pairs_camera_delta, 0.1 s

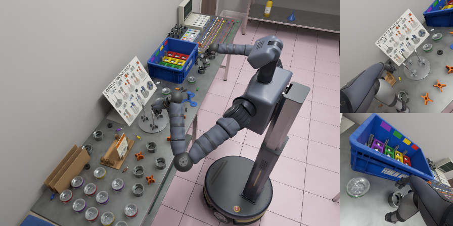R 245 -369 1953, 8 69 72, -67 -50 55, 79, tips 15 0 125, 24 95 126, 6 94 125, -10 40 66, -21 39 60. L -39 4 1420, 4 67 74, 80 42 -42, 96, tips 15 12 123, 23 -106 124, 6 -106 125, -10 -40 66, -21 -39 60. Base. Camera 1305, -4 -67 -74

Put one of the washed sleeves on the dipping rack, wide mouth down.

R: position x=+13 y=-24 z=+41 rotation rx=+1.2 ry=-0.6 rz=+1.9 thumb thumb_x=+0 thumb_y=+0 thumb_z=+0 index index_x=+0 index_y=+0 index_z=+0 middle middle_x=+1 middle_y=+0 middle_z=+0 ring ring_x=+0 ring_y=+0 ring_z=+1 little little_x=+0 little_y=+0 little_z=+0 | L: position x=+0 y=+0 z=+0 thumb thumb_x=+0 thumb_y=+0 thumb_z=+0 index index_x=+0 index_y=+0 index_z=+0 middle middle_x=+0 middle_y=+0 middle_z=+0 ring ring_x=+0 ring_y=+0 ring_z=+0 little little_x=+0 little_y=+0 little_z=+0 | base forward=+0 left=+0 turn_left=+0.0
